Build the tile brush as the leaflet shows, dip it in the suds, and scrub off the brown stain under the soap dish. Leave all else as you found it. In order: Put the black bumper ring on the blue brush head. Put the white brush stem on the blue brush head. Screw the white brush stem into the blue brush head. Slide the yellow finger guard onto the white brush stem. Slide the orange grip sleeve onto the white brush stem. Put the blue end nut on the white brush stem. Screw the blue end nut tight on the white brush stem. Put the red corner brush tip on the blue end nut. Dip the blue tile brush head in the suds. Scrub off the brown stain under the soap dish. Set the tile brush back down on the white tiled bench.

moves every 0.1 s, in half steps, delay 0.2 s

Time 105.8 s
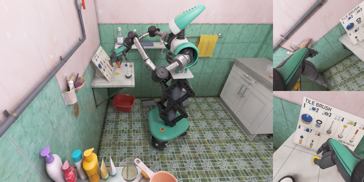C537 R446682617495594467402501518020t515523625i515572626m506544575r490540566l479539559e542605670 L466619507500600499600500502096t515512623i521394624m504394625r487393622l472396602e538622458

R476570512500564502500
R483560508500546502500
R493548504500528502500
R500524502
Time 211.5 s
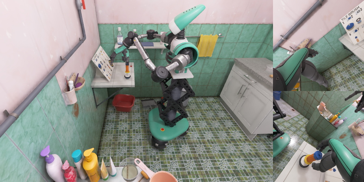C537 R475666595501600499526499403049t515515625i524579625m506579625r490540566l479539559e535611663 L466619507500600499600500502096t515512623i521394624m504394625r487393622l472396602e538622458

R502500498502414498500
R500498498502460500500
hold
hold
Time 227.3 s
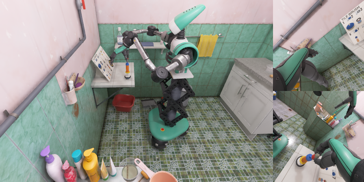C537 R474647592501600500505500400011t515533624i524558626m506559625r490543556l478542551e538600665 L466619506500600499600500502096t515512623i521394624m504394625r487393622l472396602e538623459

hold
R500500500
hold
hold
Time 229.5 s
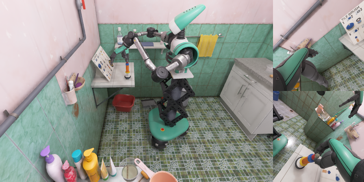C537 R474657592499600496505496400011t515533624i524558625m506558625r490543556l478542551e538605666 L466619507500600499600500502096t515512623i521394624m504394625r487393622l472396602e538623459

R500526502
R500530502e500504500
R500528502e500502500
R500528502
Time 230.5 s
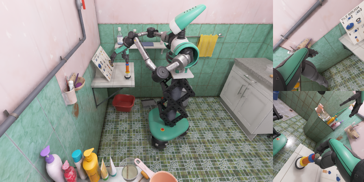C537 R474659592498600496505496400011t514532624i524558625m506558625r490543556l478542551e538605666 L466619507500600499600500502096t515512623i521394624m504394625r487393622l472396602e538623458

R500496502
hold
R502496500
hold
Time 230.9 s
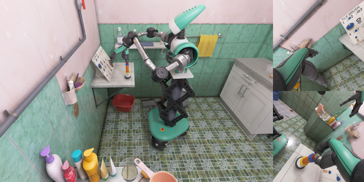C537 R474658592499600497505497400011t515532624i524558625m506558625r490543556l478542551e538604666 L466619507500600499600500502096t515512623i521394624m504394625r487393622l472396602e538623458

hold
R500498500
hold
hold
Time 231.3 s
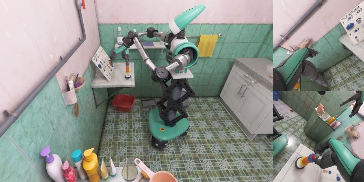C537 R474658592499600497505497400011t515532624i524558625m506558625r490543556l478542551e538604666 L466619507500600499600500502096t515512623i521394624m504394625r487393622l472396602e538623459

hold
R500502500
R500504500
hold
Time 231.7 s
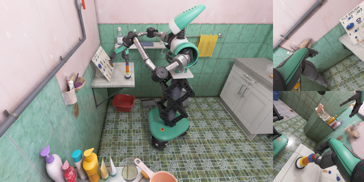C537 R474658592499600497505497400011t515532624i524558625m506558625r490543556l478542551e538604666 L466619507500600499600500502096t515512623i521394624m504394625r487393622l472396602e538623459

hold
Rt501506499i499496499m500497499 L531494473500492500500e522494472
R500496500t500501500i500499500m500500501 L563486443500486500500e554482439
R502476500t500499500i500501500m500501500 L588478419500480502500e581464416
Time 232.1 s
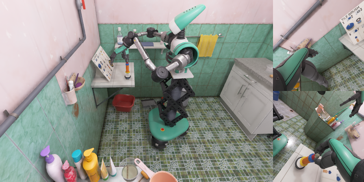C537 R474658592499600496505497400011t515532624i524558625m506558625r490543556l478542551e538605666 L468619505500600499600500504096t515512623i521394624m504394625r487393622l472396602e539622457

R503452497500502498500t500498500i500502500m500502500 L597476411500478500500e598460414
R511432493488506492500i500502499m500503499 L600476408500476500500
R518430488476512483500t500496500i500506500m500506500r500499501l500499501 L601476410500476498500
R527452484462520470500t500491500i500511500m500511500r500500503e521508520 L601478412500476498500
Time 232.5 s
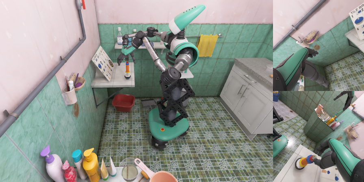C537 R475650591501600494503494400015t514530624i524560625m506560625r490543556l478542551e539603667 L486615488499600500598501519096t515512623i521394624m504394625r487393622l472396602e558616441

R534472480452526462500t501489500i500513500m500512500r500499504l501498505 L599478412500476498500
R538486479449530456500t501493500r500499503l501499503 L599476412500478498500
R543490480449530454500r500498506l501499506e542560533 L601476412500478498500e689408494
R543492480448530452500t500499500e548570532 L603474411498478500500e692416522
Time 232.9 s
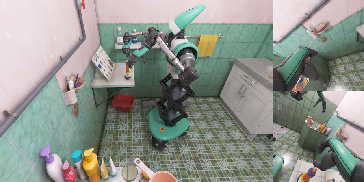C537 R482643586521591464482467407038t515520624i524573625m506573625r490542560l478540555e544607672 L506611470500600500594500535096t515512623i521394624m504394625r487393622l472396602e587606431

R543492482451530454500r500499505l500499504e554568531 L599476412500476500500
R540494485456528459500r500500502l500500502e555556526 L587480421500478500500
R534496486461524464500e550542522 L574484430500482498500
R532498487465520465500e549546516 L565486436500484498500
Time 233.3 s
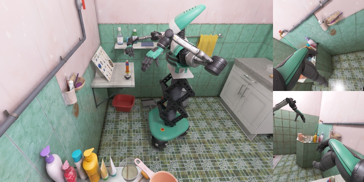C537 R492639581536560429448449431040t515519624i524575625m506574625r490540566l478539559e554619678 L527606451499600500586501550096t515512623i521394624m504394625r487393622l472396602e620594438

R531498485468520466500e551560509 L557488444500486498500
R534498486470520466500e556568504 L553488451500488500500
R534496488470520466500e562568500 L546490461500490500500
R538498487467520462500e567568495 L529494475
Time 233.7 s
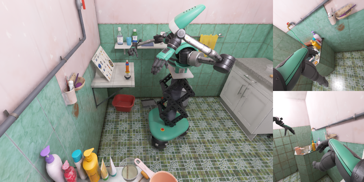C537 R499637577536534413427452451040t515519624i524575625m506574625r490541566l479539560e564630680 L539604440499600501581500558096t515512623i521394624m504394625r487393622l472396602e633595444

R540498487466522460500e574566490
R542498484464524457500e587566485 L500500498500498498500
R547496483460526452500e599566477 L498500500
R541496489468522460500e587552476
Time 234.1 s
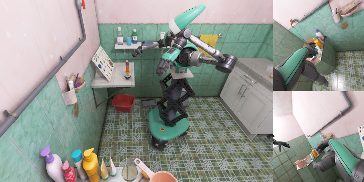C537 R505635575528507404411464472040t515519624i524575625m506574625r490541566l479539560e579643679 L541604437500600501580500560096t515512623i521394624m504394625r487393622l472396602e636595446

R523498495483512477500
hold
hold
hold
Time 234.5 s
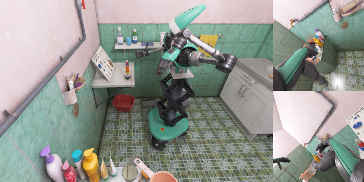C537 R510633573517488402403478486040t515519624i524575625m506574625r490541566l479539560e591650676 L541604437500600500580500560096t515512623i521394624m504394625r487393622l472396602e636595446

hold
hold
hold
R502500500 L502498500
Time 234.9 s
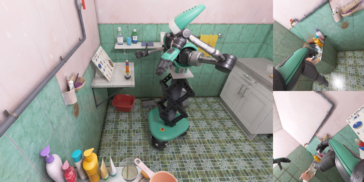C537 R510633573518488402404478485040t515519624i524575625m506574625r490541566l479539560e591650676 L541604438500600500580500560096t515512623i521394624m504394625r487393622l472396602e636595446

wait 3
Rt500499500i500501500m500501500
Rt500493501i499509502m500505501r500500504l501499501
Rt500482501i498517502m499516502r499501525l502497513
Rt500474499i497526499m498525501r496526551l499509538
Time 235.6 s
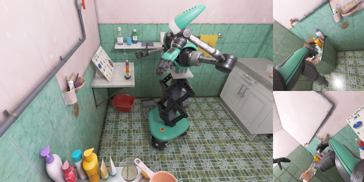C537 R510633573518488402404478485044t515518625i524577626m506575625r490541566l479539560e591650676 L541603437500600500580500560096t515512623i521394624m504394625r487393622l472396602e636595446

Rt500476497i498522497m498526499r496552551l493540547
Rr498563529l491567527
Rt500493499r501537507l495552507
Rr501518498l499526494
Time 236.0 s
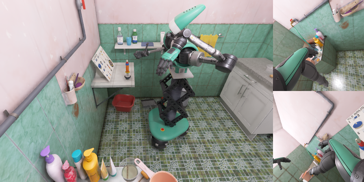C537 R510633573518488402404478485096t515490623i521604625m504604626r486586624l473575610e591650676 L541603437500600500580500560096t515512623i521394624m504394625r487393622l472396602e636595446

Rr500508498l500509496
hold
hold
hold
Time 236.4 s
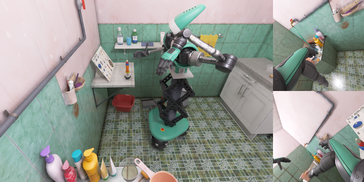C537 R510633573518488402404478485096t515488623i521605624m504606625r487606622l472601604e591650676 L541603437500600500580500560096t515512623i521394624m504394625r487393622l472396602e636595446

hold
Rl500502499
hold
hold
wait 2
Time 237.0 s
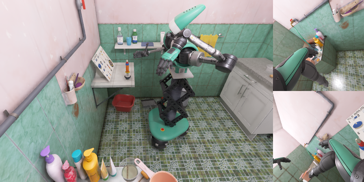C537 R510633573518488402404478485096t515488623i521605624m504606625r487607621l472604602e591650676 L541603437500600500580500560096t515512623i521394624m504394625r487393622l472396602e636595446

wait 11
B502503502
B505510506
B509518512
B513527517
B518535522
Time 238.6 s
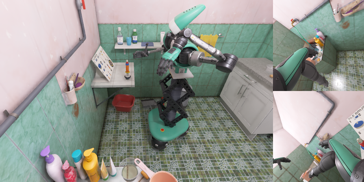C537 R509633569519488403404478484096t515488623i521605624m504606625r487607621l472604602e587650672 L542603434500600500579500561096t515512623i521394624m504394625r487393622l472396602e636595443

B522543527
B524548531
B527554535
B529559538
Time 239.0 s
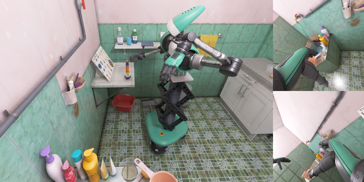C537 R499634541527488405405478476096t515488623i521605624m504606625r487607621l472604602e572650654 L544603409500600500573500568096t515512623i521394624m504394625r487393622l472396602e637595429

B531564540
B531566541
B533567543
B533567543
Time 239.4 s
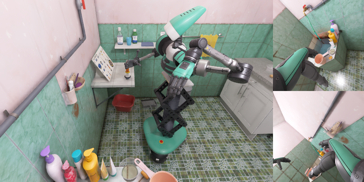C537 R491634504538488408409478465096t515488623i521605624m504606625r487607621l472604602e551650625 L550604377500600500565500576096t515512623i521394624m504394625r487393622l472396602e640595409

B532567542
B530564540
B529560538
B528555535
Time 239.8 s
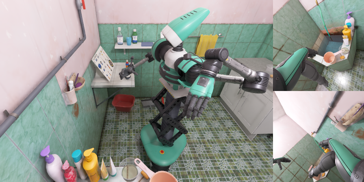C537 R487634469547488413413478456096t515488623i521605624m504606625r487607621l472604602e532650591 L558604349500600500557500582096t515512623i521394624m504394625r487393622l472396602e646595387

B525550532
B522543528
B518536523
B514528518
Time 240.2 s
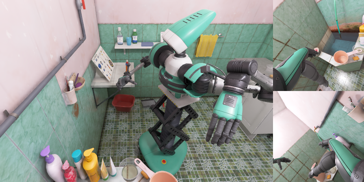C537 R486634437555488417417478448096t515488623i521605624m504606625r487607621l472604602e520650564 L569604325500600501549499587096t515512623i521394624m504394625r487393622l472396602e652595371

R501498506 B510520513
B506511507
hold
hold
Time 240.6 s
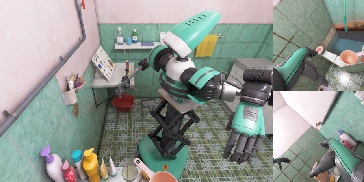C537 R487633424558488420420478445096t515488623i521605624m504606625r487607621l472604602e515650552 L574604315500600501546499589096t515512623i521394624m504394625r487393622l472396602e656595364

hold
hold
hold
hold
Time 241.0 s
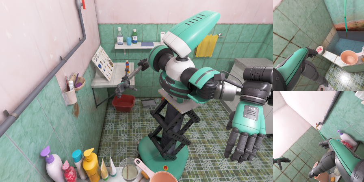C537 R487633425558488420420478445096t515488623i521605624m504606625r487607621l472604602e515650552 L574603316500600500546500589096t515512623i521394624m504394625r487393622l472396602e656595364

hold
hold
hold
hold
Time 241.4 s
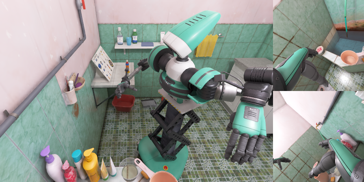C537 R487633424558488420420478445096t515488623i521605624m504606625r487607621l472604602e515650552 L574603316500600500546500589096t515512623i521394624m504394625r487393622l472396602e656595364

E503500
E519498
E542494
E558492
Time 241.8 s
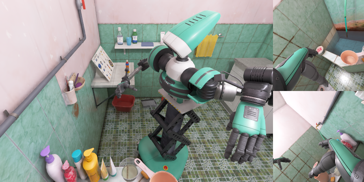C537 R487633424558488420420478445096t515488623i521605624m504606625r487607621l472604602e515650552 L574604316500600500546500589096t515512623i521394624m504394625r487393622l472396602e656595364

E554492
hold
hold
hold
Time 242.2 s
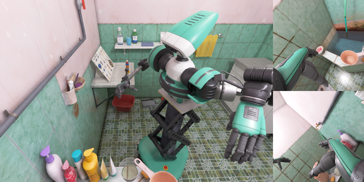C537 R487633425558488420420478445096t515488623i521605624m504606625r487607621l472604602e515650552 L574603316500600500546500589096t515512623i521394624m504394625r487393622l472396602e656595364

hold
hold
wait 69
R480506530500510500500t500509501i500492501m500495500r500494500l500497502e537508510
R460514565500520500500e578518515
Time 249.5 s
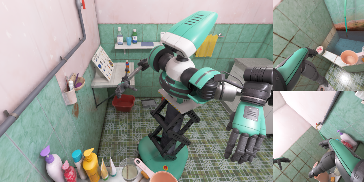C537 R487633425558488420420478445096t515488623i521605624m504606625r487607621l472604602e515650552 L574603316500600500546500589096t515512623i521394624m504394625r487393622l472396602e656595364

R445522598500528500500t500507501i500493501m500495500r500495500l500497502e613528511
R443524612500532500500m500495500r500495500l500496502e627536493
R444526622500534500500t500505501i500498500m500499500e634542474
R449528627500536500500t500501500i499500500m500498500r500498500l500499500e628544456
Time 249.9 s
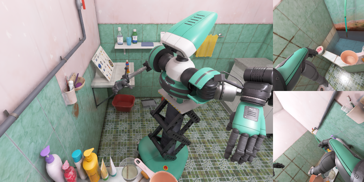C537 R476637441543488411411478460087t515497624i521597626m504600625r487600621l472600604e535654554 L574603316500600500546500589096t515512623i521394624m504394625r487393622l472396602e656595364

R459530629500536500500t500499500m500498500l500499501e614528457
R467530631498536499500i500501500e597510464
R476528634498536499500l501498501e588510455
R486528637500538500500l501500500e581512447
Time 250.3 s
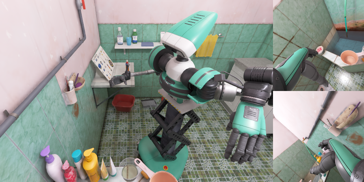C537 R465643469516488402403478487085t515497625i521597626m504597625r487598621l472598606e558660547 L574603316500600500546500589096t515512623i521394624m504394625r487393622l472396602e656595364

R496528635499538502500e574508448
R506528633499538502500e566498455
R515528633499538502500e559494456
R522528633500540500500e554494456
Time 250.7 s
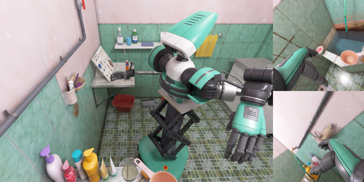C537 R464649497489489401403478513085t515496625i521597626m504597625r487598621l473598605e574661537 L574603316500600500546500589096t515512623i521394624m504394625r487393622l472396602e656595364

R531528633497540501500e549496453
R542528629497540501500
R551528625499538502500e544482466
R558528620499538502500e546462490
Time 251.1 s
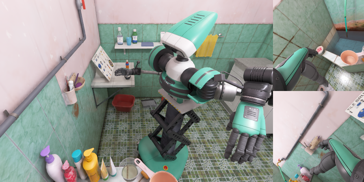C537 R469655523462488408411478539085t515496625i521597626m504597625r487598621l473598606e584659528 L574603316500600500546500589096t515512623i521394624m504394625r487393622l472396602e656595364

R566528617499540502500e548448502
R572528613500540500500e540466482
R581528609500540500500
R589526602499538502500
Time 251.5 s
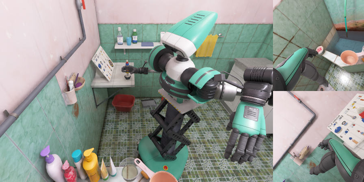C537 R482662547439489422425478562085t515496625i521597626m504597625r487598621l473598606e593651526 L574603316500600500546500589096t515512623i521394624m504394625r487393622l472396602e656595364

R596526594499538502500e513514439
R593528590499540502500e504520444
R556532596499544502500e487532460
R511536602499550502500
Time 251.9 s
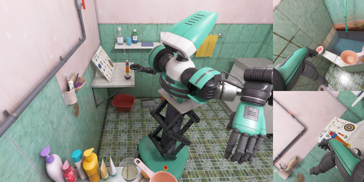C537 R497666565422488438441478578085t515496625i521597626m504597625r487598621l473598606e597653514 L574603316500600500546500589096t515512623i521394624m504394625r487393622l472396602e656595364

R468536603499552502500
R449536595499550502500
R447528576499542502500
R460522556500532500500
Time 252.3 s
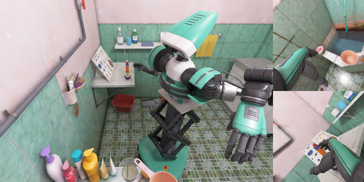C537 R494674586406488467470478593085t515496625i521597626m504597625r487598621l473598606e587663512 L574603316500600500546500589096t515512623i521394624m504394625r487393622l472396602e656595364

R477512531500518500500
R492504512500508500500
hold
R498500499
